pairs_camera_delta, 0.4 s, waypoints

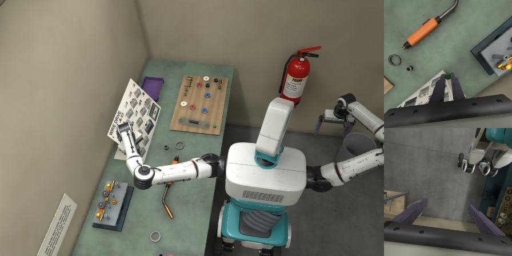R 718 28 1609, 7 57 82, -98 -10 16, 128. L -307 154 1719, 7 57 82, -67 64 -38, 18. Base. Camera 1600, -7 -57 -82

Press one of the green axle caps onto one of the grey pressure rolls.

R: position x=+0 y=+0 z=+0 | L: position x=-77 y=+71 z=-64 rotation rx=-1.3 ry=-8.7 rz=-12.3 grip=-18 | base forward=+0 left=+0 turn_left=+0.0
